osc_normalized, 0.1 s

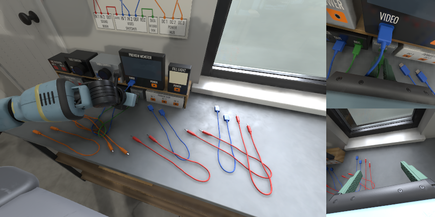R 505 -343 264, 69 11 -71, 15 -99 -1, 110. L 616 285 32, 70 -1 -71, 0 -100 0, 15. Base. Head 17 46. Camera 230 24 433, 67 21 -72, 29 -96 0

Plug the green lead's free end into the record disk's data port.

[0.000, 0.000, 0.000, 0.000, 0.000, 0.000, -1.00, 0.016, 0.000, 0.000, 0.000, 0.000, 0.000, 1.00, 0.000, 0.000, 0.000, 0.000, 0.000]
